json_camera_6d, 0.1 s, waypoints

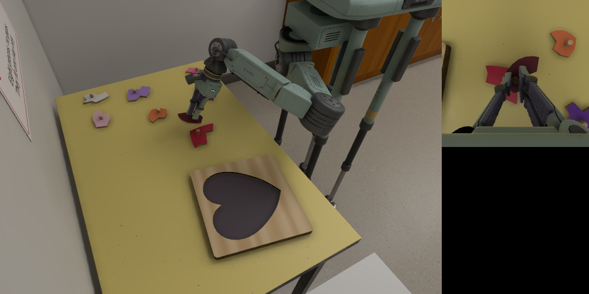R -92 -122 1084, -40 74 54, -42 -67 61, 13. Base. Camera 794, 2 -69 -73
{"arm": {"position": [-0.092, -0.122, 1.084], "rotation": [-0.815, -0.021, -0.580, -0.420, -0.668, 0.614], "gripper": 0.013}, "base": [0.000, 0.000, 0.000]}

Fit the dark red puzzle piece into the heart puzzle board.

{"arm": {"position": [-0.062, -0.059, 1.025], "rotation": [-0.792, 0.009, -0.610, -0.470, -0.647, 0.600], "gripper": 0.000}, "base": [0.000, 0.000, 0.000]}
